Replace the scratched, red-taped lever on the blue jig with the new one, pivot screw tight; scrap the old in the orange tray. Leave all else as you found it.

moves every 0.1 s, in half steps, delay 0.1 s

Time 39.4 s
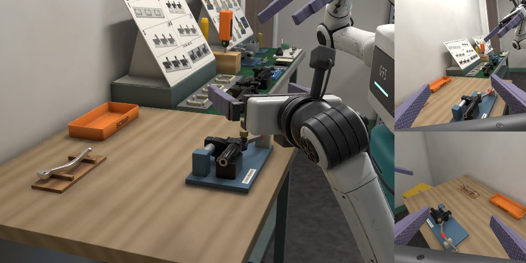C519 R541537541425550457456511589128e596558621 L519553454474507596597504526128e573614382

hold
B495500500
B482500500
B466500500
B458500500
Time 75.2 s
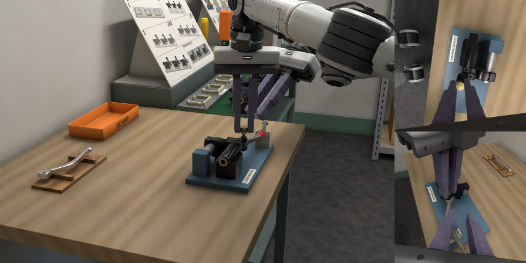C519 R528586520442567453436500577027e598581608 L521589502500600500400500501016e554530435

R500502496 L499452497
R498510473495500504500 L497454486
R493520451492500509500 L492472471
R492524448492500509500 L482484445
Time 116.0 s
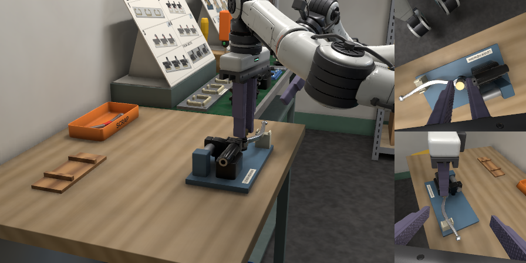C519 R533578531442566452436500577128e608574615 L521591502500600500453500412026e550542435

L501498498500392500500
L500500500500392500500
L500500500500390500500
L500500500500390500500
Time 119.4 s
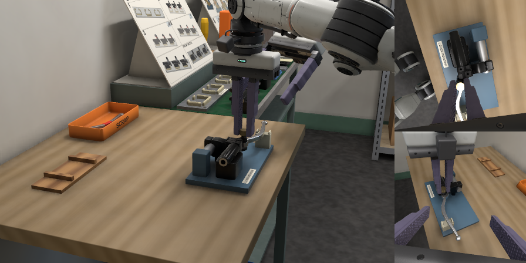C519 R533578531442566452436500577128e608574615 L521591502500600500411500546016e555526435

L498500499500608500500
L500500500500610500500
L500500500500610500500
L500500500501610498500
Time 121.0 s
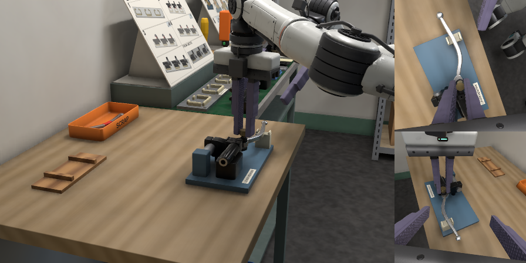C519 R533578531442566452436500577128e608574615 L521591502500600500579500438017e551537434

L498500499500610500500
L498500499500608500500
L498500499500608500500
L498500499500610500500
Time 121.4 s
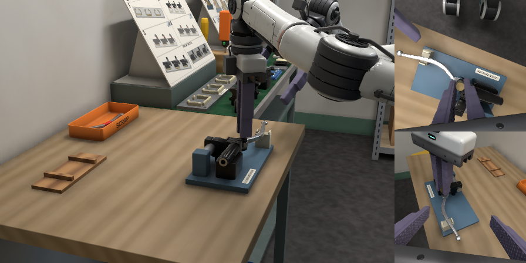C519 R533578531442566452436500577128e608574615 L521591502500600500507500400017e550539435

L498500499500610500500
L497500501500602500510
L497500501500562500509
L497500501500520500500
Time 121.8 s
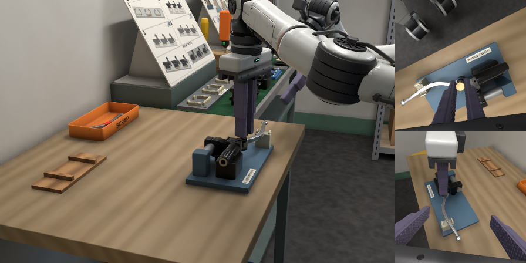C519 R533578531442566452436500577128e608574615 L521591502500600500436500424017e550541435

hold
hold
L502500501500500500500
L502500501500492500500
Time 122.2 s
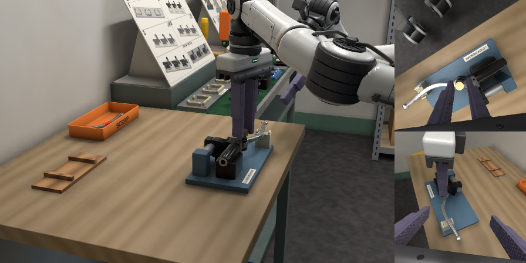C519 R533578531442566452436500577128e608574615 L521591502500600500433500426026e550541435

L500500500500454500500
L500500500500412500500
L500500500500394500500e503486499
L500500500500392500500
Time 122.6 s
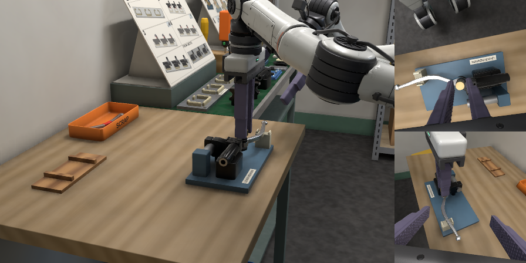C519 R533578531442566452436500577128e608574615 L521591502500600500472500404026e550540435

L500500500500392500500
L501500498500390500500
L500500500500390500500
L500500500500392500500
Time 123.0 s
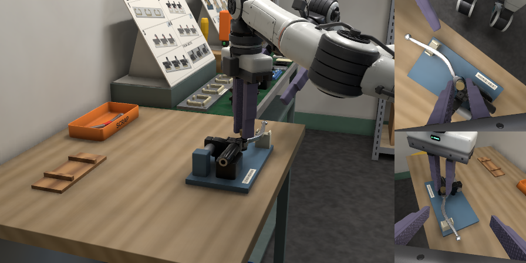C519 R533578531442566452436500577128e608574615 L521591502500600500552500415026e551538435

L500500500500392500500
L500500500500390500500
L500500500500390500500
L500500500500392500500
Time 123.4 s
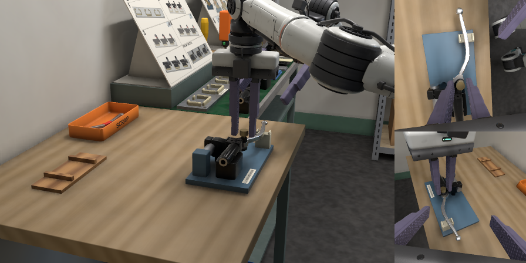C519 R533578531442566452436500577128e608574615 L521591502500600500598500482026e551536435

L500500500500392500500
L500500500500390500500
L500500500499390502500
L500498500499392502500
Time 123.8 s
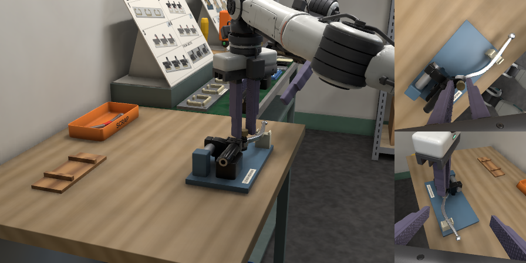C519 R533578531442566452436500577128e608574615 L521591502501600500579500561026e551534435

L500500500500392500500
L500500500500390500500
L500500500500390500500e506480501
L500500500500392500500
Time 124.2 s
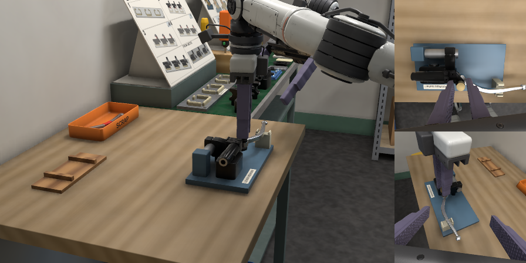C519 R533578531442566452436500577128e608574615 L521591502500600500508500600026e552532435

L500500500500392500500
L500500500500392500500
L502500501500390500500
L500500500497398501500
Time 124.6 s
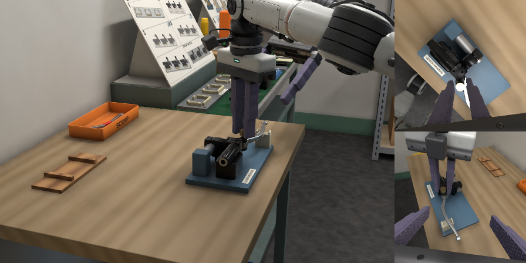C519 R533578531442566452436500577128e608574615 L521591502500600500432500573026e554528435

L500500500500438500500
L500500500500478500500
hold
L500500500500502500483
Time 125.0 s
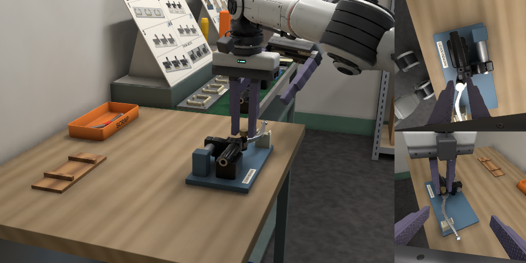C519 R533578531442566452436500577128e608574615 L521591502500600500409500541026e555526435

hold
L500500500
hold
hold
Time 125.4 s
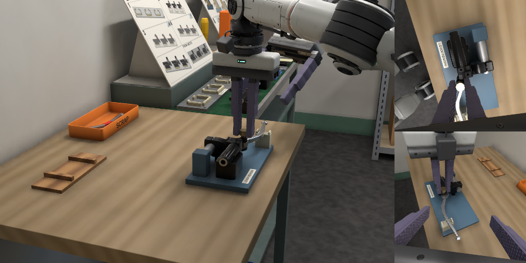C519 R533578531442566452436500577128e608574615 L521591502500600500409500542017e554527435

hold
L499500502500508500500
L499500502500546500500
L499500502500586500500
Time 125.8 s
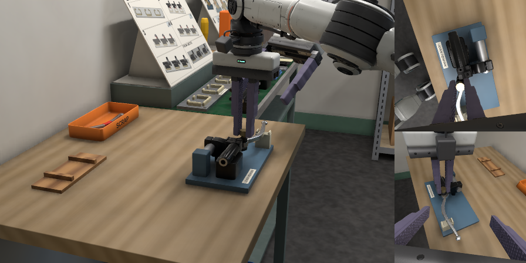C519 R533578531442566452436500577128e608574615 L521591502500600500413500549016e554527435

L499500502500606500500
L500500500500610500500
L500500500501608498500
L500500500501608498500
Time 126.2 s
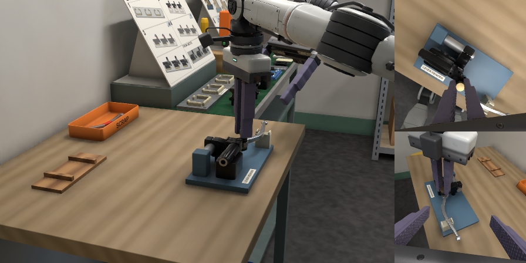C519 R533578531442566452436500577128e608574615 L521591502500600500473500596016e553530435

L500500500500610500500
L500500500500610500500
L501500498500608500500
L501500498500608500500
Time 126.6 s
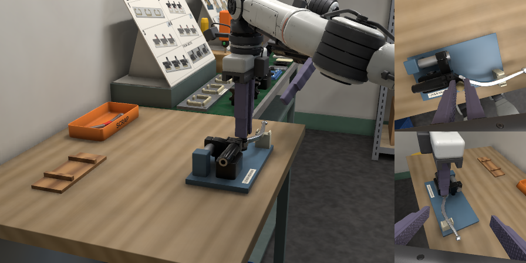C519 R533578531442566452436500577128e608574615 L521591502500600500554500584016e552533435

L501500498501610498500
R500500500 L499500497501610498500
L499500497500608500500
L499500497500608500500
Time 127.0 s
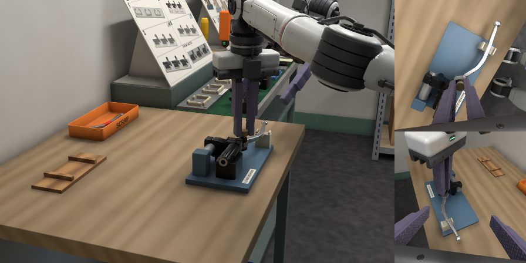C519 R533578531442566452436500577128e608574615 L521591503500600500599500516016e551535434

L499500497500610500500
L498500496500610500500
L498500496500608500500
L497500498500608500500
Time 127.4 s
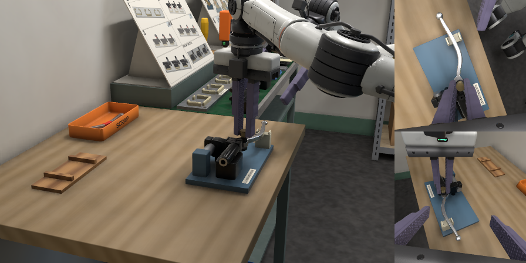C519 R533578531442566452436500577128e608574615 L521591502500600500578500438016e550538434

L497500498500608500500
L497500498500608500500
L497500498500608500500
L496500500500608500500
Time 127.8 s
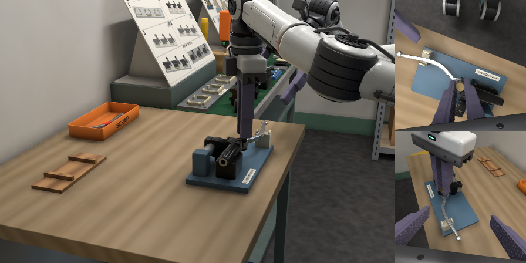C519 R533578531442566452436500577128e608574615 L522591502501600500507500400016e550539435

L496500500500610500500
L496500500502602501510
L496500500502562501509
hold
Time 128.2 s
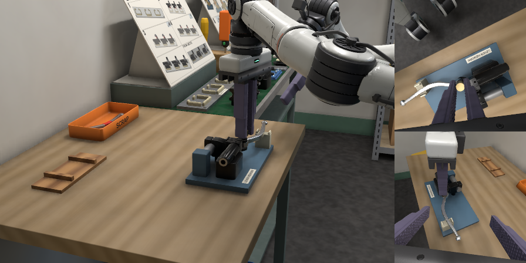C519 R533578531442566452436500577128e608574615 L522591502501600500436500424016e550541435

L497500501499502502500
L497500501500500500500
hold
hold
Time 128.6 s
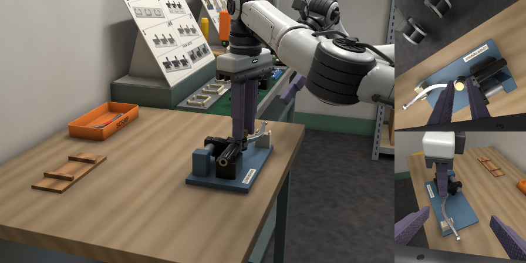C519 R533578531442566452436500577128e608574615 L521591502501600499433500426025e550541435

L502500501
hold
hold
hold
L500500500500454500500
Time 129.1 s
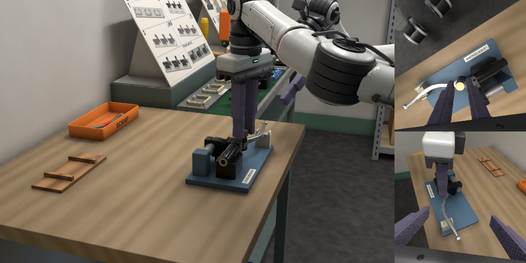C519 R533578531442566452436500577128e608574615 L521591502501600500433500426025e550541435

L500500500500406500500
L500500500499392502500
L500500500499392502500e504486498
L500500500500392500500
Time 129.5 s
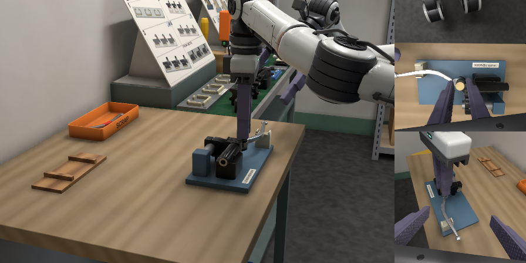C519 R533578531442566452436500577128e608574615 L521591502500600499492499400025e550540435

L498498499500390500500
L500500500500390500500
L502500501500392500500
L500500500500392500500
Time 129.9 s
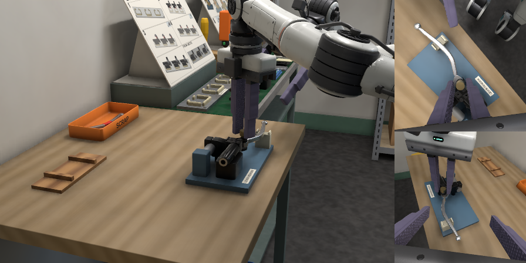C519 R533578531442566452436500577128e608574615 L521591502500600499569499427025e551538435

L500500500502390501500
L500500500502390501500
L498500499500392500500
L500500500500392500500
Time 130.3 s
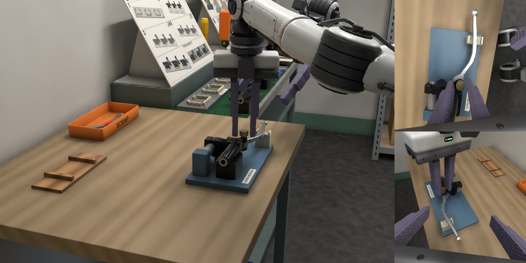C519 R533578531442566452436500577128e608574615 L521591502500600500600500502025e551536434

L502500501500390500500
L500500500500390500500
L498500499500392500500
L500500500500392500500e506482501
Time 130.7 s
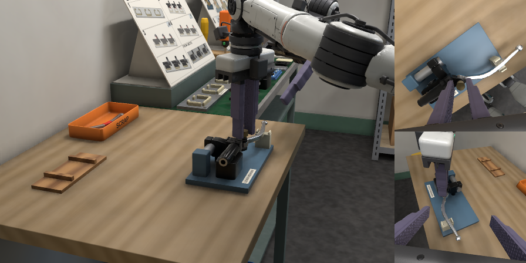C519 R533578531442566452436500577128e608574615 L521591502500600500565500576025e551534434

L500500500500390500500
L500498500500390500500
L500500500500392500500
L500500500500392500500
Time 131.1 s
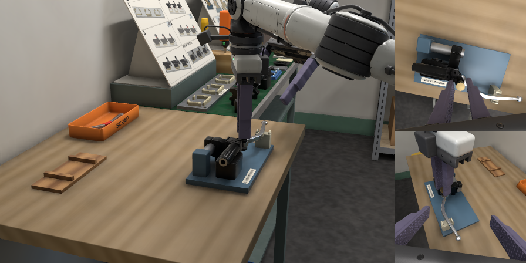C519 R533578531442566452436500577128e608574615 L521591502500600500487500599025e553531434

L500500500498390499500
L500500500498390499500
L500500500499392502500
L502500501499392502500
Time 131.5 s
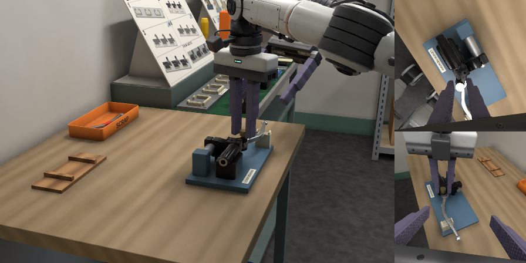C519 R533578531442566452436500577128e608574615 L521591502500600500418500557025e554528435

L500500500500398500500
L500498500500438500500
L500500500500478500500
hold
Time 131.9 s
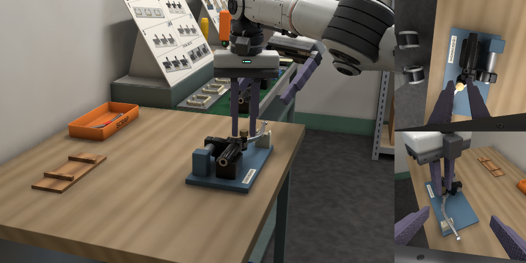C519 R533578531442566452436500577128e608574615 L521591502500600500400500502025e555525435

L500500500501502498484
hold
L500500500500500500500
hold
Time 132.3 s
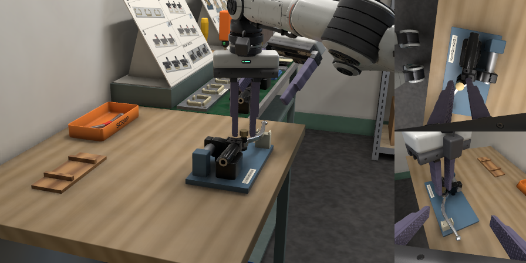C519 R533578531442566452436500577128e608574615 L521591502501600500400501502020e555526435

hold
hold
L498500499500508500500
L498500499500546500500
L498500499500588500500
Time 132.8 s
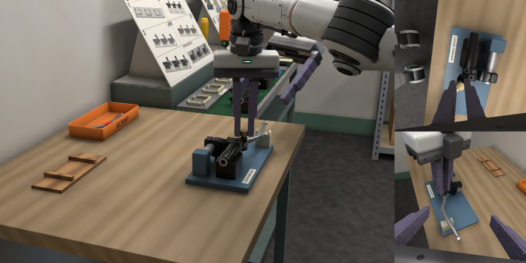C519 R533578531442566452436500577128e608574615 L521591502501600500400501504017e555526435

L498500499500606500500
L498500499500608500500
L498500499502608501500
L498500499502608501500
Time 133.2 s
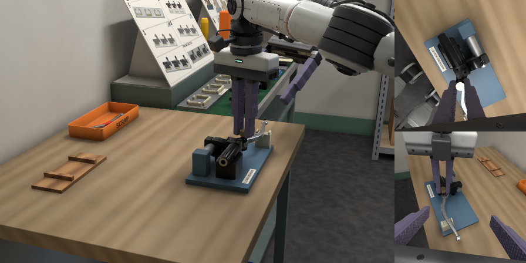C519 R533578531442566452436500577128e608574615 L521591502501600500429501570017e554529435

L498500499500610500500
L498500499500610500500
L498500499500608500500
L498500499500608500500
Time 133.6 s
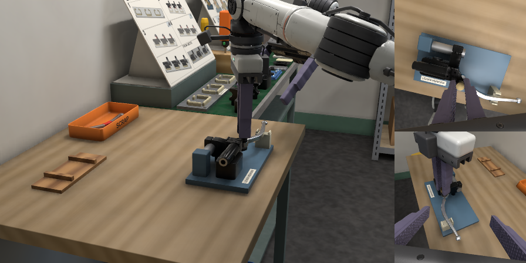C519 R533578531442566452436500577128e608574615 L521591502500600500505500600017e552532435

L498500499500610500500
L498500499500610500500
L498500499500608500500
L498500499501608498500
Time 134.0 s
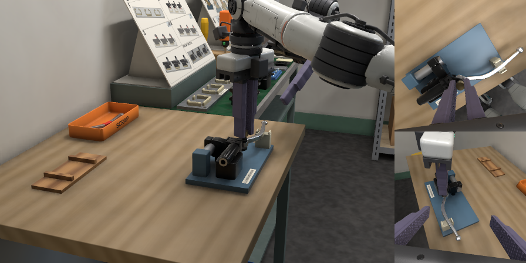C519 R533578531442566452436500577128e608574615 L521591502500600500577500563017e551535435

L498500499501608498500
L498500499500608500500e499502497
L498500499500610500500
L498500499500610500500
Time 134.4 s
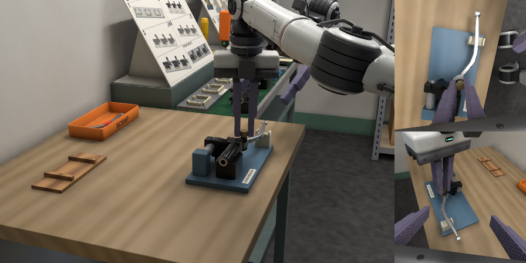C519 R533578531442566452436500577128e608574615 L521591502500600500599500486017e551536434

L498500499500610500500
L498500499500608500500
L498500499500608500500
L498500499500610500500
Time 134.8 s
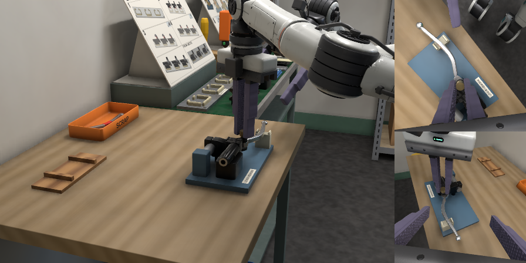C519 R533578531442566452436500577128e608574615 L521591502500600500556500417017e550538435

L498500499500610500500
L498500499500610500500
L500500500500610500500
L501500498500602500500
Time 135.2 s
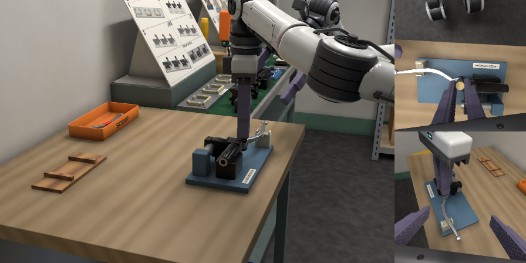C519 R533578531442566452436500577128e608574615 L521591502500600500476500403017e550540435

L501502498500564500500
L499502497498524499500
hold
hold
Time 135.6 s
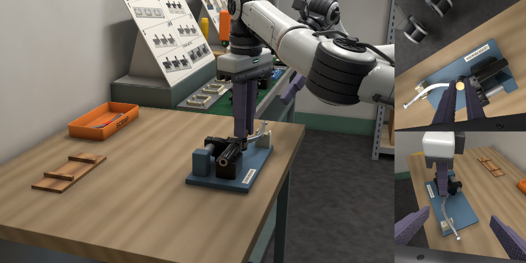C519 R533578531442566452436500577128e608574615 L521591502501600500433501426017e550541435

L499502497499500502513
hold
hold
L500500500
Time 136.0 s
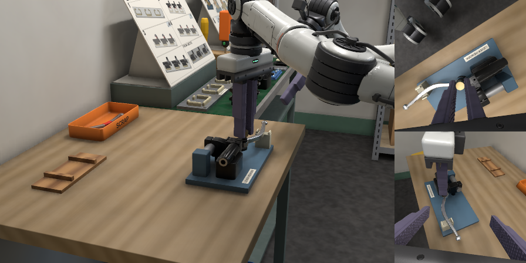C519 R533578531442566452436500577128e608574615 L521591502500600500433500426027e550541435

L501494503
L502472501
L502452501503498502540
L503454499509494508540
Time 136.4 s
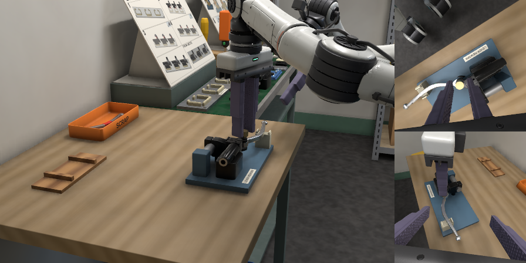C519 R533578531442566452436500577128e608574615 L521589502500600499433500426030e550539435

L505470496513492513540
L507478497519490519540
L507478497524488522538
L508476495526486523500
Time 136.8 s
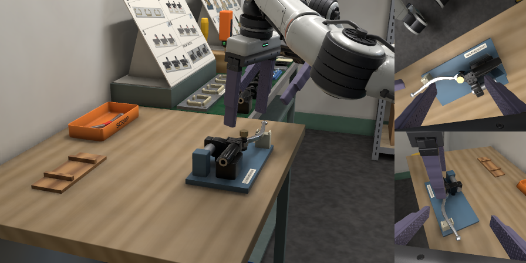C519 R533578531442566452436500577128e608574615 L522581502490599509437501422110e550536427

L506476494525486525500
L508478495525486525500
L508476495526486523500
L507476493526488523500
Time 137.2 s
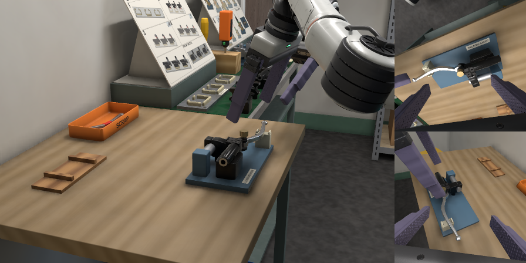C519 R533578531442566452436500577128e608574615 L524576501469592526445505417128e551536412

L507476493524488522500
L506478494521488520500
L507482497517490518500
L504488498510496511500
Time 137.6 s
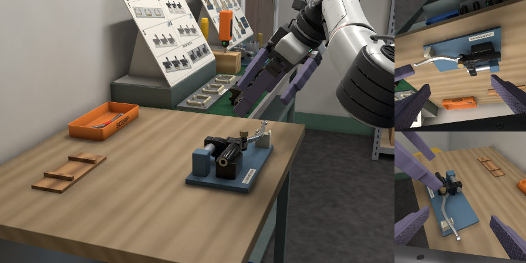C519 R533578531442566452436500577128e608574615 L525571499451579538452512413128e554537401

hold
hold
hold
hold
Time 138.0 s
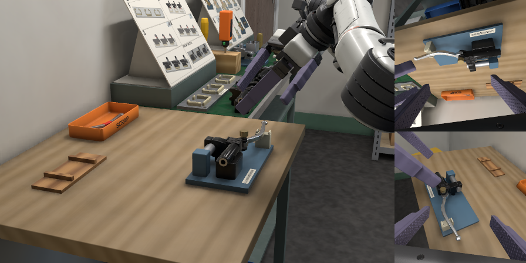C519 R533578531442566452436500577128e608574615 L525569499447574540453514413128e554537399

hold
hold
hold
hold
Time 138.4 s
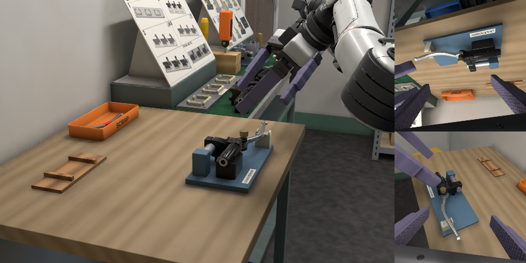C519 R533578531442566452436500577128e608574615 L526569499447575540453514413128e554537399

hold
hold
hold
hold
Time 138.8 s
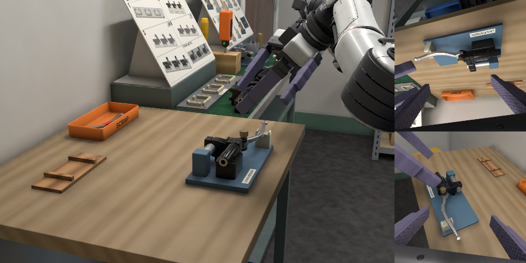C519 R533578531442566452436500577128e608574615 L526569499447575540453514413128e554537399

done
